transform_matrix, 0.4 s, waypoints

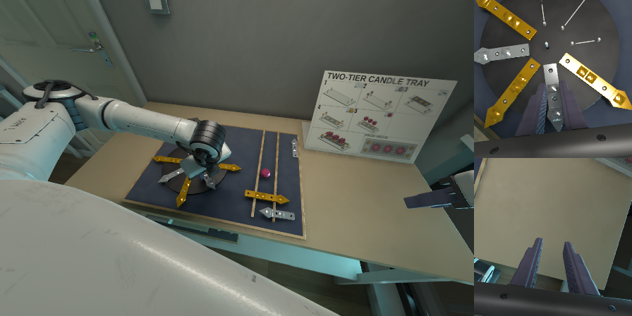R 437 -291 177, 32 -4 -95, 36 -92 16, 35. L 381 257 43, 19 32 -93, 87 -50 0, 21. Base. Head 23 50. Camera 140 30 507, 58 25 -77, 39 -92 0
right matrix: 0.877 0.362 0.316 0.437 0.393 -0.918 -0.041 -0.291 0.275 0.160 -0.948 0.177; gripper: 0.035
left matrix: 0.466 0.865 0.185 0.381 0.805 -0.501 0.317 0.257 0.367 0.002 -0.930 0.043; gripper: 0.021
base: 0.000 0.000 0.000
head: 0.404 0.881

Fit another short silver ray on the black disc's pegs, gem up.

right matrix: 0.877 0.362 0.316 0.437 0.393 -0.919 -0.041 -0.291 0.275 0.160 -0.948 0.177
left matrix: 0.466 0.865 0.185 0.381 0.806 -0.501 0.316 0.257 0.366 0.002 -0.931 0.034; gripper: 0.009
